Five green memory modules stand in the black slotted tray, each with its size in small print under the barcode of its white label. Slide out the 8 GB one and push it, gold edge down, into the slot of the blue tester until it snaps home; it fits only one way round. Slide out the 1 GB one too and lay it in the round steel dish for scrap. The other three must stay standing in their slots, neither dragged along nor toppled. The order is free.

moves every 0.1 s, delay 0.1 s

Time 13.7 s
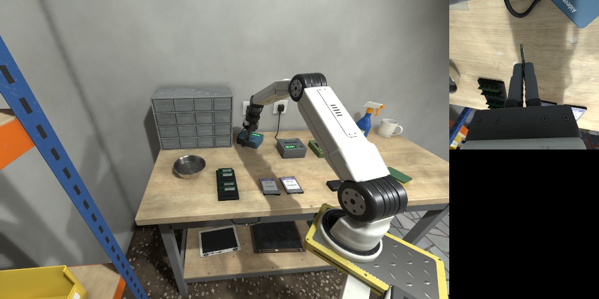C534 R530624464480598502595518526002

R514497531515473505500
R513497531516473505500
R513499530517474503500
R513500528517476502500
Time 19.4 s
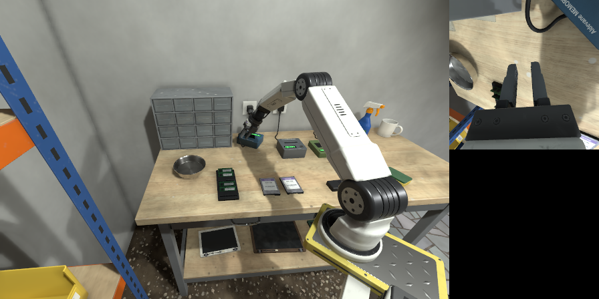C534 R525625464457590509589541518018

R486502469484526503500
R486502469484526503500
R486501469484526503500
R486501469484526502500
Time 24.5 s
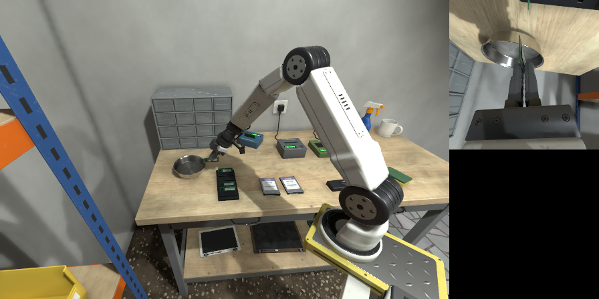C534 R483624419447584511519525405002

R448497517520493504500
R452499516519494503500
R461503512515496502500
R472507509511498501500
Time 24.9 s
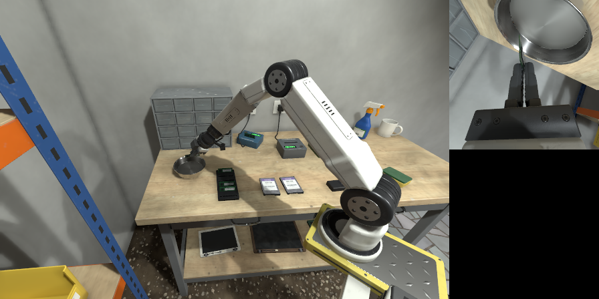C534 R462624426442576528526550418002

R484511506507499501500
R493514503
R498513501
R499508500
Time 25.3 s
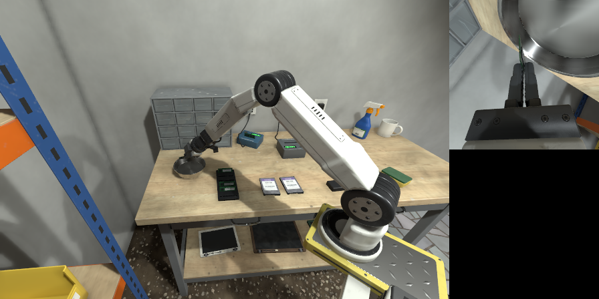C534 R456628428440573533527557422002

R500504500
hold
hold
hold
R500503499
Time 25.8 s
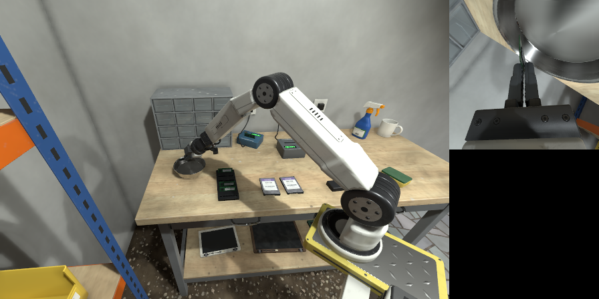C534 R456630428440573533527557422002

R500508498
R500514497
R501517496
R501516497
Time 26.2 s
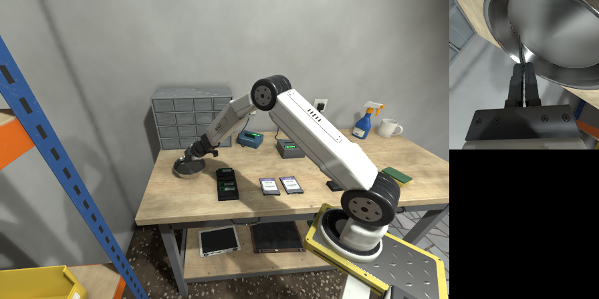C534 R456634427440573533526557422002

R500513498
R500508499
R500505500
hold
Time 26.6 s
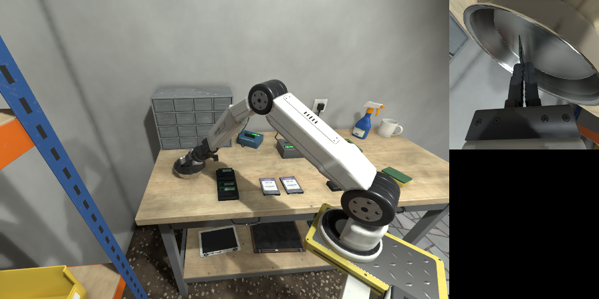C534 R456639427440573533527557422002

hold
hold
R500500500500500500511
hold
hold
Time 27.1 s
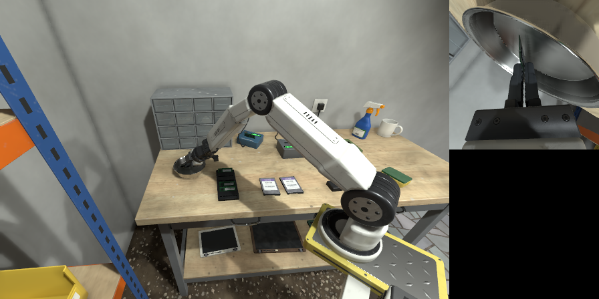C534 R456639427440573533527557422011

hold
R500500499
R500500498
R501500496
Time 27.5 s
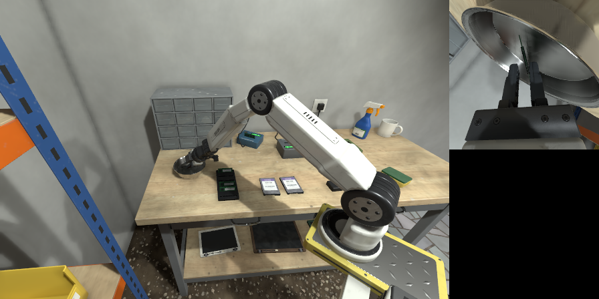C534 R456639426440573533527557422013

R503499493
R504496491
R504490492
R505483493
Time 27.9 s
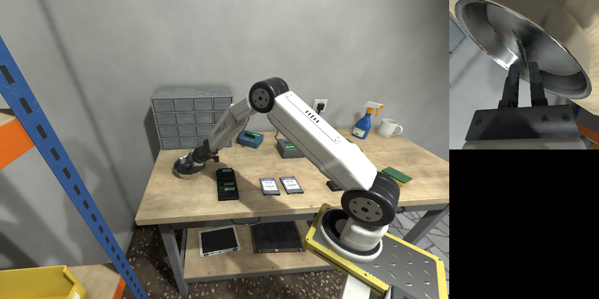C534 R457638424440573533527557422013

R506474494
R507470494500500500540
R509470495500500500540
R511474494500500500540
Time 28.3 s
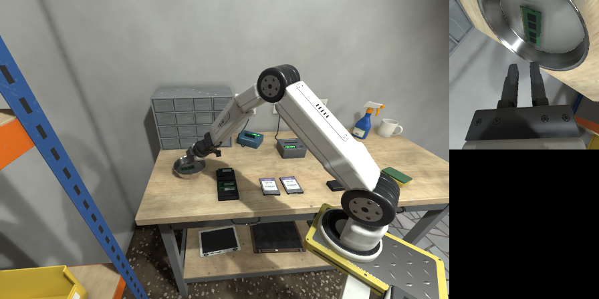C534 R460627421440573534526557423026

R512478494500500500531
R510483494
R507489496
R504494497
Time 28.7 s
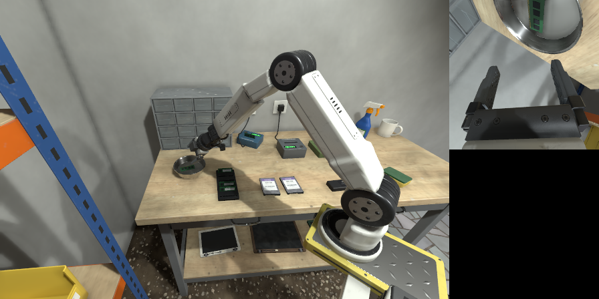C534 R464618419440573534526557423068

hold
hold
hold
hold
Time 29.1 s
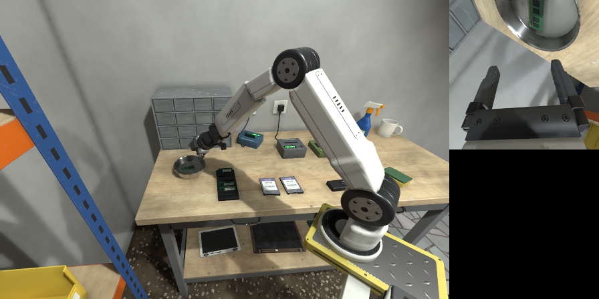C534 R465617418440573534526557423068

hold
hold
hold
hold
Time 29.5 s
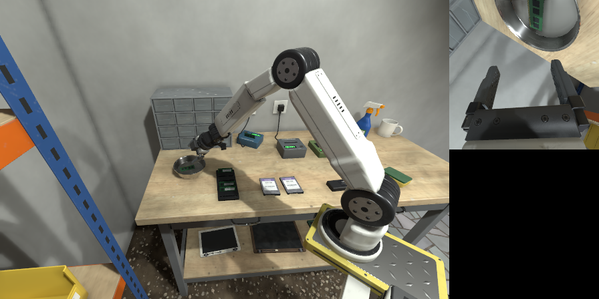C534 R465617418440573534526557423068

hold
hold
hold
hold
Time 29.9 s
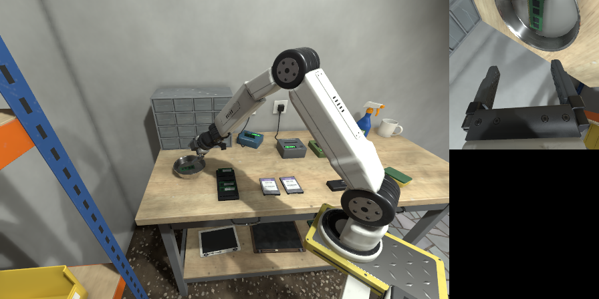C534 R465617418440573534526557423068

done
